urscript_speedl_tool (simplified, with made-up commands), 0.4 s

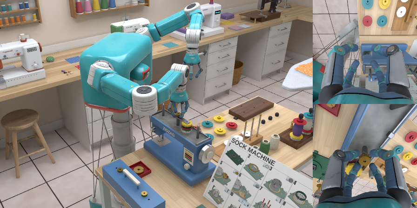R 103 781 1313, 1 100 0, 92 -1 40, 33, tips 0 -23 123, 23 0 123, 0 23 124, -23 0 123. L 182 695 1558, 1 100 0, 99 -1 -14, 41, tips 0 27 123, 28 0 124, 0 -27 123, -28 0 123. Base. Camera 1058, 0 49 87, 100 0 0

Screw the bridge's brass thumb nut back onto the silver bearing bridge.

right: speedl(in_tool([-0.001, 0.000, 0.002, 0.00, 0.01, 0.03]), a=5)
right: rq_move(215)
right: set_thumb([0.000, 0.018, 0.000])
right: set_index([-0.011, 0.000, -0.001])
right: set_middle([0.000, -0.015, 0.000])
right: set_ring([0.016, 0.000, 0.000])
left: speedl(in_tool([0.000, 0.000, 0.000, 0.00, 0.00, 0.00]), a=5)
left: rq_move(172)
left: set_thumb([0.000, 0.000, 0.000])
left: set_index([0.000, 0.000, 0.000])
left: set_middle([0.000, 0.000, 0.000])
left: set_ring([0.000, 0.000, 0.000])
set_base([0.000, 0.000, 0.000])
